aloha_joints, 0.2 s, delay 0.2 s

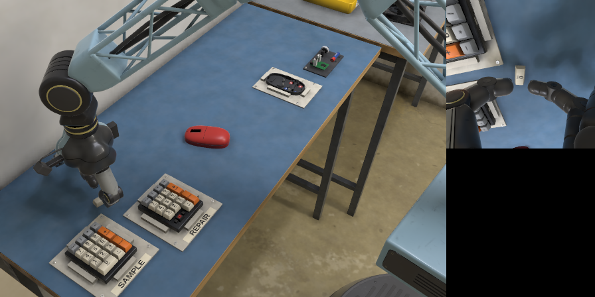R joints -29 44 12 83 -10 53 50, 681 458 32, 0 0 -100, 99 -11 0, 20, tips 0 -23 158, 30 123 159, 0 21 160, -30 124 157. Torso joints 433. Base. Camera 83 747 780, 47 -53 -71, -74 -67 1
[-0.505, 0.775, 0.204, 1.453, -0.180, 0.928, 0.870, 0.13, 0.000, -0.023, 0.158, 0.030, 0.123, 0.159, 0.000, 0.021, 0.160, -0.030, 0.124, 0.157, 0.433, 0.000, 0.000, 0.000]

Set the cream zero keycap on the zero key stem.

[-0.508, 0.798, 0.198, 1.460, -0.184, 0.899, 0.871, 0.14, 0.000, -0.023, 0.159, 0.030, 0.125, 0.156, 0.000, 0.021, 0.160, -0.030, 0.124, 0.157, 0.433, 0.000, 0.000, 0.000]
